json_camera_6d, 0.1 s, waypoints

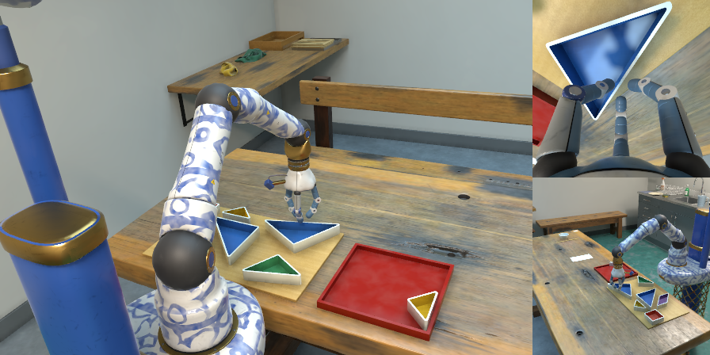R 103 108 1396, 8 91 40, 26 -41 88, 23, tips 0 -20 147, 17 10 146, -17 9 146. Base. Camera 790, -9 -89 -44
{"arm": {"position": [0.103, 0.108, 1.396], "rotation": [-0.963, -0.032, 0.268, 0.257, -0.410, 0.875], "gripper": 0.023, "thumb": [0.000, -0.020, 0.147], "index": [0.017, 0.010, 0.146], "middle": [-0.017, 0.009, 0.146]}, "base": [0.000, 0.000, 0.000]}

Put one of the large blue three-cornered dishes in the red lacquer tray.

{"arm": {"position": [0.105, 0.124, 1.404], "rotation": [-0.963, -0.032, 0.267, 0.256, -0.411, 0.875], "gripper": 0.015, "thumb": [0.000, -0.015, 0.147], "index": [0.013, 0.007, 0.146], "middle": [-0.013, 0.007, 0.146]}, "base": [0.000, 0.000, 0.000]}
